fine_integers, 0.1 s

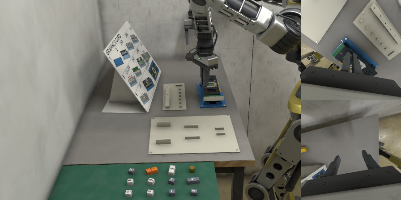R 560 -215 121, 0 0 -100, -88 -48 0, 67. L 351 150 93, 1 0 -100, 84 -54 0, 7. Base. Camera -186 1391 722, 48 -75 -46, -86 -51 -7
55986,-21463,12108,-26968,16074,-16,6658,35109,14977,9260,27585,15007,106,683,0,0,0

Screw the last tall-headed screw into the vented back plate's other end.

55994,-21447,12120,-26959,16067,-14,6658,32077,15554,8562,25215,18772,-31,0,-8,0,0
